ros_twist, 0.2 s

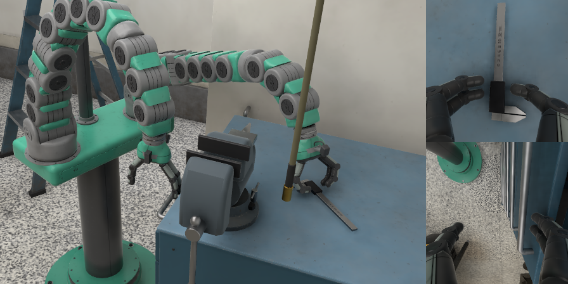R 561 -217 86, 0 0 -100, 92 38 0, 118, tips 0 -68 145, 12 67 147, -12 67 147. L 918 48 130, 45 -6 -89, -40 -91 -14, 39, tips 0 29 129, 12 -27 130, -12 -27 130. Camera 1395 -989 917, -54 66 -52, 75 66 6

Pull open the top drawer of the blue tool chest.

right_twist: {linear: {x: 0.002, y: 0.000, z: -0.082}, angular: {x: 0.00, y: 0.00, z: 0.00}}
right_gripper: {position: 0.118}
right_thumb: {thumb_x: 0.000, thumb_y: 0.000, thumb_z: 0.000}
right_index: {index_x: 0.000, index_y: 0.000, index_z: 0.000}
right_middle: {middle_x: 0.000, middle_y: 0.000, middle_z: 0.000}
left_twist: {linear: {x: 0.002, y: 0.000, z: -0.037}, angular: {x: 0.00, y: 0.00, z: 0.00}}
left_gripper: {position: 0.039}
left_thumb: {thumb_x: 0.000, thumb_y: 0.000, thumb_z: 0.000}
left_index: {index_x: 0.000, index_y: 0.000, index_z: 0.000}
left_middle: {middle_x: 0.000, middle_y: 0.000, middle_z: 0.000}
